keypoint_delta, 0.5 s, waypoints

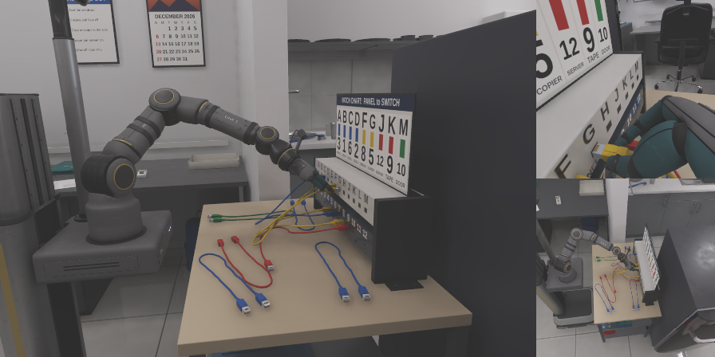R 154 246 909, 75 65 13, 11 7 -99, 4, tips 11 27 104, 13 49 106, 5 38 53. Base. Camera 394, -1 23 97, 100 3 0

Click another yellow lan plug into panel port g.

R508501502503499495500500504t504515495i503484494m500500500
